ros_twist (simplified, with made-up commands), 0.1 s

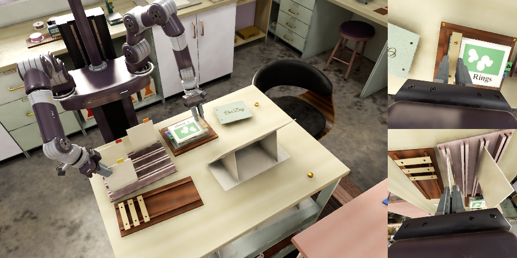R 560 -107 151, 1 46 -89, -100 -6 -5, 7. L 384 353 70, 39 4 -92, 7 -100 -1, 19. Base. Camera 1259 -17 1011, -64 25 -73, 41 91 -6

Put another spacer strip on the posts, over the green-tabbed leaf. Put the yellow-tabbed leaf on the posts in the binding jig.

right_twist: {linear: {x: 0.000, y: 0.000, z: 0.000}, angular: {x: 0.00, y: 0.00, z: 0.00}}
right_gripper: {position: 0.000}
left_twist: {linear: {x: -0.001, y: 0.000, z: -0.017}, angular: {x: 0.00, y: 0.00, z: 0.00}}
left_gripper: {position: 0.000}
cmd_vel: {linear: {x: 0.000, y: 0.000}, angular: {z: 0.00}}
